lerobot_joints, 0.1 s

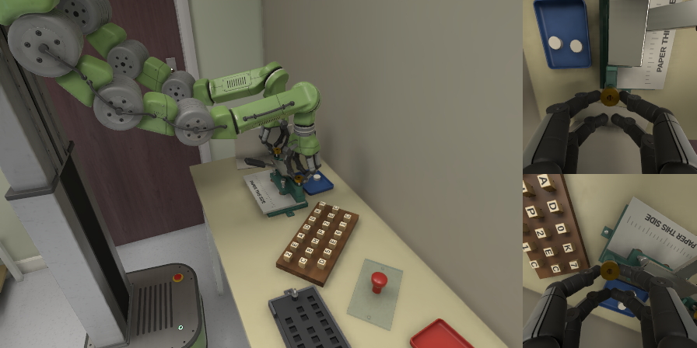R joints -5 33 17 48 138 122 18, 634 -148 912, 0 0 -100, -57 82 0, 20, tips 18 -18 146, 18 19 147, -18 7 143, -18 -5 143. L joints -16 33 10 59 134 128 156, 600 45 912, 0 0 -100, -99 -10 0, 23, tips 19 19 147, 18 -20 147, -18 -9 144, -18 10 144. Torso joints 789. Base. Camera 324 -962 1514, 18 81 -57, 97 -24 -4
{"right_j1.pos": -5.3, "right_j2.pos": 33.4, "right_j3.pos": 17.3, "right_j4.pos": 47.9, "right_j5.pos": 137.8, "right_j6.pos": 121.8, "right_j7.pos": 18.4, "right_grip.pos": 16, "right_thumb_x.pos": 18.2, "right_thumb_y.pos": -17.7, "right_thumb_z.pos": 146.4, "right_index_x.pos": 18.4, "right_index_y.pos": 18.7, "right_index_z.pos": 146.6, "right_middle_x.pos": -18.4, "right_middle_y.pos": 6.9, "right_middle_z.pos": 142.7, "right_ring_x.pos": -18.4, "right_ring_y.pos": -5.4, "right_ring_z.pos": 142.7, "left_j1.pos": -16.3, "left_j2.pos": 32.9, "left_j3.pos": 10.3, "left_j4.pos": 59.1, "left_j5.pos": 134.4, "left_j6.pos": 128.1, "left_j7.pos": 156.4, "left_grip.pos": 18, "left_thumb_x.pos": 18.8, "left_thumb_y.pos": 19.1, "left_thumb_z.pos": 147.1, "left_index_x.pos": 18.4, "left_index_y.pos": -19.8, "left_index_z.pos": 146.9, "left_middle_x.pos": -18.4, "left_middle_y.pos": -9.3, "left_middle_z.pos": 144.4, "left_ring_x.pos": -18.4, "left_ring_y.pos": 9.8, "left_ring_z.pos": 144.3, "t1.pos": 788.8, "forward.pos": 0.0, "left.pos": 0.0, "turn_left.pos": 0.0}

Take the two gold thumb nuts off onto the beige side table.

{"right_j1.pos": -5.3, "right_j2.pos": 33.5, "right_j3.pos": 17.2, "right_j4.pos": 47.8, "right_j5.pos": 137.8, "right_j6.pos": 121.8, "right_j7.pos": 18.5, "right_grip.pos": 5, "right_thumb_x.pos": 18.4, "right_thumb_y.pos": -5.3, "right_thumb_z.pos": 141.5, "right_index_x.pos": 18.4, "right_index_y.pos": -0.4, "right_index_z.pos": 139.6, "right_middle_x.pos": -18.4, "right_middle_y.pos": 1.6, "right_middle_z.pos": 140.6, "right_ring_x.pos": -18.4, "right_ring_y.pos": -0.1, "right_ring_z.pos": 140.4, "left_j1.pos": -16.4, "left_j2.pos": 32.7, "left_j3.pos": 10.4, "left_j4.pos": 59.3, "left_j5.pos": 134.3, "left_j6.pos": 128.3, "left_j7.pos": 156.4, "left_grip.pos": 6, "left_thumb_x.pos": 18.8, "left_thumb_y.pos": 12.2, "left_thumb_z.pos": 144.8, "left_index_x.pos": 16.4, "left_index_y.pos": -10.5, "left_index_z.pos": 143.6, "left_middle_x.pos": -18.4, "left_middle_y.pos": -9.8, "left_middle_z.pos": 144.6, "left_ring_x.pos": -18.4, "left_ring_y.pos": 10.5, "left_ring_z.pos": 144.5, "t1.pos": 788.8, "forward.pos": 0.0, "left.pos": -0.1, "turn_left.pos": 0.0}
